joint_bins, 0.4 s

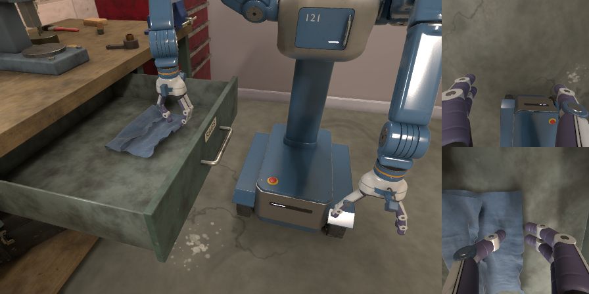R joints 151 54 113 112 48 117, 442 -404 657, -1 1 -100, 4 100 1, 31, tips 0 -24 145, 12 24 147, -12 24 147. L joints 113 -7 82 6 -26 92, 589 176 539, 5 -1 -100, 1 -100 1, 126, tips 0 75 145, 12 -74 147, -12 -74 147. Torso joints 484. Camera 1103 -30 1085, -76 -26 -59, -30 95 -3

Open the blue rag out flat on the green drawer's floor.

121 125 126 128 121 128 64 128 128 128 128 128 128 128 128 128 128 128 128 128 128 128 255 128 128 128 128 128 128 128 128 128 128
